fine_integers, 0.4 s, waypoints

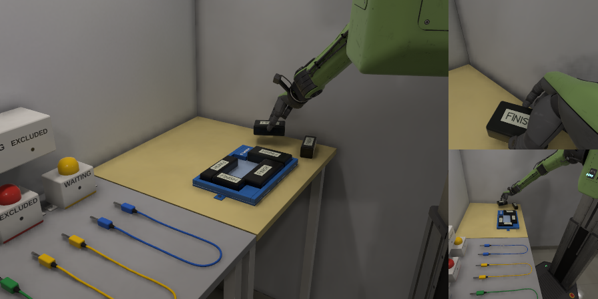R 207 -736 70, 46 -4 -89, -6 -100 1, 36, tips 15 12 124, 15 80 125, 6 45 63, -10 43 56. Base. Camera 231 514 546, 9 -90 -42, -99 -10 1
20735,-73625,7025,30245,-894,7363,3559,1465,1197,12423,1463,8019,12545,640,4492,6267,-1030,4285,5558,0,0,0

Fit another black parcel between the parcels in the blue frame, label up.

20915,-73224,8663,30785,2512,6202,2049,1550,2217,12329,1546,6985,12445,641,4495,6258,-1026,4202,5611,-1,0,4
